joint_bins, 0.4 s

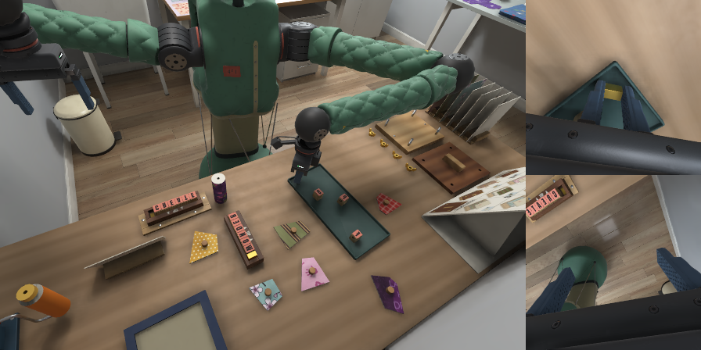R joints 161 74 -132 118 -63 106 -139, 537 -471 304, 0 0 -100, 0 -100 0, 110. L joints 101 43 -97 123 97 -86 -41, 618 95 36, 0 0 -100, -86 52 0, 23. Torso joints 452. Base. Camera 1091 -161 673, -61 18 -78, 22 97 5

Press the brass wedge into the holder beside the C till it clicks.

128 128 128 128 128 128 128 255 144 114 137 118 149 117 152 42 128 128 128 128
